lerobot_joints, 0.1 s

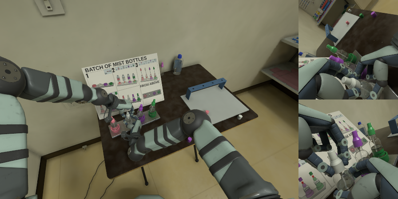R joints 81 -9 47 86 16 84 48, 531 117 56, 66 71 -25, 73 -68 0, 22, tips 14 21 105, 20 55 105, 4 57 105, -8 36 47. L joints 126 16 14 100 -13 -12 -65, 526 113 103, 1 2 -100, -48 87 1, 13, tips 13 -27 104, 20 -54 105, 5 -51 105, -8 -34 48. Torso joints 665. Base. Head 0 48. Camera 133 2 661, 67 0 -75, 0 -100 0
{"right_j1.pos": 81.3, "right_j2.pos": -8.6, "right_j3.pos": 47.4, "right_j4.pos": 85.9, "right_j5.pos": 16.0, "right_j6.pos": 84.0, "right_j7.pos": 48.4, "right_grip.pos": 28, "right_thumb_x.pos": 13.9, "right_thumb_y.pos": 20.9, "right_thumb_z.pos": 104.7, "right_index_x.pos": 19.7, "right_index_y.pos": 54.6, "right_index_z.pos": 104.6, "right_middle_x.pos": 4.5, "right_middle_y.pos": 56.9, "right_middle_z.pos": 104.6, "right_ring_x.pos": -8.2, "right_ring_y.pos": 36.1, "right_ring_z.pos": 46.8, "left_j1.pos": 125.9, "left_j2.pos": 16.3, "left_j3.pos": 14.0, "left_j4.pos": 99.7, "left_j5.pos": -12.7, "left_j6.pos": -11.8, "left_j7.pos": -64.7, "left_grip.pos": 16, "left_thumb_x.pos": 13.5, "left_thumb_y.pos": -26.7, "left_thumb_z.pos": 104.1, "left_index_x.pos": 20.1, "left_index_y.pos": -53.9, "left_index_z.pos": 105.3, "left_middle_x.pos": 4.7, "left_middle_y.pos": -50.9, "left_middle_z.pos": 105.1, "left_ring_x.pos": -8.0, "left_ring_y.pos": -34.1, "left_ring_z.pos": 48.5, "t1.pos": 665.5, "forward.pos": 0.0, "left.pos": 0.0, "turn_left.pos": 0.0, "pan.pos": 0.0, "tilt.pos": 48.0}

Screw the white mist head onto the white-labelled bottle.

{"right_j1.pos": 81.3, "right_j2.pos": -8.6, "right_j3.pos": 47.2, "right_j4.pos": 86.0, "right_j5.pos": 15.9, "right_j6.pos": 83.9, "right_j7.pos": 48.5, "right_grip.pos": 10, "right_thumb_x.pos": 14.9, "right_thumb_y.pos": 46.9, "right_thumb_z.pos": 95.3, "right_index_x.pos": 18.2, "right_index_y.pos": 43.8, "right_index_z.pos": 101.1, "right_middle_x.pos": 4.6, "right_middle_y.pos": 45.7, "right_middle_z.pos": 100.5, "right_ring_x.pos": -8.2, "right_ring_y.pos": 35.6, "right_ring_z.pos": 47.1, "left_j1.pos": 121.4, "left_j2.pos": 14.3, "left_j3.pos": 12.2, "left_j4.pos": 88.0, "left_j5.pos": -21.7, "left_j6.pos": -31.7, "left_j7.pos": -80.4, "left_grip.pos": 1, "left_thumb_x.pos": 15.3, "left_thumb_y.pos": -48.5, "left_thumb_z.pos": 95.3, "left_index_x.pos": 18.2, "left_index_y.pos": -42.1, "left_index_z.pos": 101.1, "left_middle_x.pos": 4.7, "left_middle_y.pos": -40.3, "left_middle_z.pos": 100.1, "left_ring_x.pos": -8.0, "left_ring_y.pos": -34.5, "left_ring_z.pos": 48.1, "t1.pos": 665.4, "forward.pos": 0.0, "left.pos": 0.1, "turn_left.pos": 0.0, "pan.pos": 0.0, "tilt.pos": 48.0}
